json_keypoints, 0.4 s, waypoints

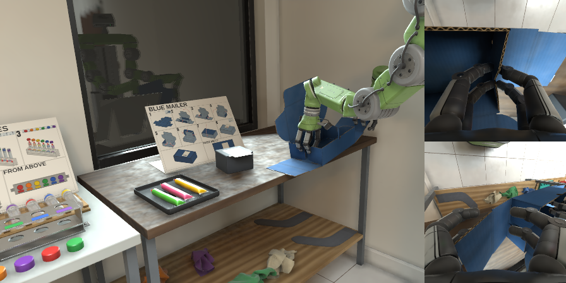R 492 -302 99, 9 46 -88, -2 89 46, 47, tips 19 -31 131, 18 31 131, -18 31 131, -18 -33 131. L 559 18 57, 14 0 -99, 1 100 0, 0, tips 18 5 144, 18 -9 146, -18 -7 145, -18 8 145. Base. Camera -193 1085 426, 77 -59 -24, -62 -78 -7
{"right": {"points": [481.8, -357.6, 205.1, 492.9, -332.1, 83.7, 491.6, -272.9, 114.3], "thumb": [18.8, -31.4, 130.6], "index": [18.4, 31.3, 131.0], "middle": [-18.4, 31.2, 130.7], "ring": [-18.4, -33.0, 130.9]}, "left": {"points": [542.2, 17.3, 175.4, 559.3, 27.5, 56.7, 559.1, 7.5, 56.6], "thumb": [18.2, 5.1, 143.5], "index": [18.4, -9.2, 145.8], "middle": [-18.4, -7.0, 144.7], "ring": [-18.4, 8.4, 145.0]}, "base": [0.0, 0.0, 0.000]}

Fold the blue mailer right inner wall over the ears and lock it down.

{"right": {"points": [484.6, -299.8, 247.6, 495.2, -273.1, 126.5, 493.8, -214.3, 157.6], "thumb": [18.8, -31.4, 130.3], "index": [18.4, 31.1, 130.9], "middle": [-18.4, 31.0, 130.7], "ring": [-18.4, -29.0, 130.0]}, "left": {"points": [542.0, 16.8, 174.0, 559.1, 27.3, 55.3, 559.0, 6.8, 55.2], "thumb": [18.4, -6.1, 137.3], "index": [18.4, 2.9, 140.7], "middle": [-18.4, -2.6, 143.1], "ring": [-18.4, 3.1, 142.9]}}
